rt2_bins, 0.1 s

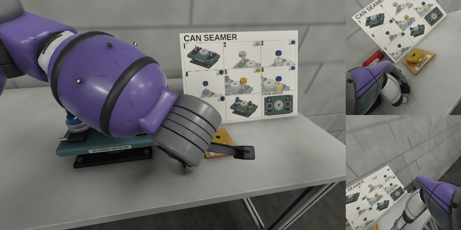R 496 -300 227, 33 76 -56, 91 -42 -4, 96, tips 15 -12 123, 21 106 124, 4 106 125, -13 107 122. L 453 57 18, 0 0 -100, -98 -20 0, 24, tips 16 -27 124, 24 -65 126, 7 -66 125, -10 -43 56. Base. Camera 204 25 343, 78 23 -59, 28 -96 0

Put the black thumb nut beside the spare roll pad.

0 128 128 128 128 128 128 0 128 128 128 128 128 128 128 128 128 128 128 128 128 128 128 128 128 128 230 126 137 131 129 123 130 128 124 129 128 128 128 128 128 128
